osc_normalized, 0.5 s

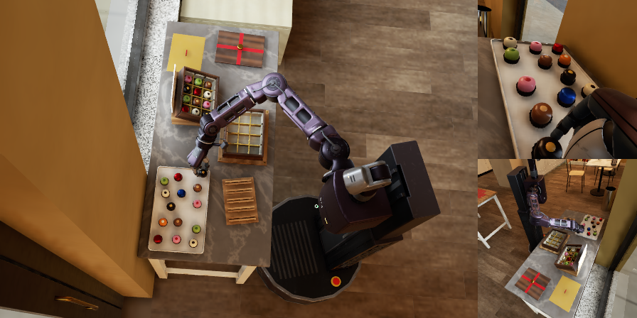R 486 -267 861, -19 32 -93, 87 50 0, 12, tips 12 22 105, 13 57 106, 6 37 58, -8 35 51, -18 34 47. Base. Camera 610 319 2683, -14 -32 -94, -98 20 8

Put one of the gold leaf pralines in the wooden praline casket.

[-0.390, -0.109, 0.282, 0.000, 0.000, 0.000, 1.00, 0.000, 0.000, 0.000, 0.000, 0.000, 0.000, 0.000, 0.000, 0.000, 0.000, 0.000, 0.000, 0.000, 0.000, 0.000, 0.000, 0.000, 0.000]
